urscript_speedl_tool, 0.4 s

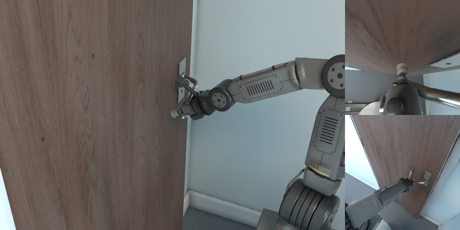R 20 1105 1277, -71 63 31, 19 -26 95, 40. Base. Camera 2048, 1 66 76, 100 -2 0

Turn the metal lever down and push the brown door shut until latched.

speedl(in_tool([0.085, 0.045, 0.116, -0.02, 0.07, -0.02]), a=5)
rq_move(0)
set_base([0.000, 0.000, 0.000])
